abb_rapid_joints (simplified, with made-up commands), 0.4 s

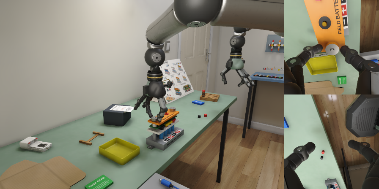R joints 112 35 -116 121 -70 9 -6, 448 -160 176, 0 -1 -100, -100 1 0, 62, tips 0 -41 138, 23 102 129, 0 39 140, -23 101 131. L joints 104 68 -115 102 -77 3 119, 478 427 130, -1 -1 -100, -100 8 1, 34, tips 0 26 145, 23 -102 129, 0 -25 146, -23 -102 129. Torso joints 743. Base. Camera -48 949 428, 73 -63 -27, -66 -75 -1
T_ROB_R: MoveAbsJ [112.3,35.2,-116.3,120.8,-70.0,8.7,-6.2], v10, fine, tool0;
T_ROB_R: g_MoveTo 62.0;
T_ROB_R: Set_thumb [0.0,-40.9,138.4];
T_ROB_R: Set_index [23.0,102.3,129.3];
T_ROB_R: Set_middle [0.0,38.9,140.0];
T_ROB_R: Set_ring [-23.0,101.0,130.7];
T_ROB_L: MoveAbsJ [103.8,67.7,-114.7,101.8,-77.3,3.1,118.9], v10, fine, tool0;
T_ROB_L: g_MoveTo 34.0;
T_ROB_L: Set_thumb [0.0,26.4,144.9];
T_ROB_L: Set_index [23.0,-102.3,129.4];
T_ROB_L: Set_middle [0.0,-25.3,146.4];
T_ROB_L: Set_ring [-23.0,-102.4,129.0];
Set_torso [742.6];
Set_base [0.0,0.0,0.0];

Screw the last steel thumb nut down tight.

T_ROB_R: MoveAbsJ [112.4,35.2,-116.2,120.8,-70.1,8.8,-6.1], v10, fine, tool0;
T_ROB_R: g_MoveTo 62.4;
T_ROB_R: Set_thumb [0.0,-41.2,138.4];
T_ROB_R: Set_index [23.0,102.2,129.3];
T_ROB_R: Set_middle [0.0,39.5,140.4];
T_ROB_R: Set_ring [-23.0,103.3,128.4];
T_ROB_L: MoveAbsJ [101.6,68.2,-111.5,101.6,-78.5,2.5,162.1], v40, fine, tool0;
T_ROB_L: g_MoveTo 34.9;
T_ROB_L: Set_thumb [0.0,26.7,144.6];
T_ROB_L: Set_index [23.0,-101.8,130.0];
T_ROB_L: Set_middle [0.0,-25.5,146.3];
T_ROB_L: Set_ring [-23.0,-102.5,129.0];
Set_torso [741.5];
Set_base [0.1,0.1,0.0];
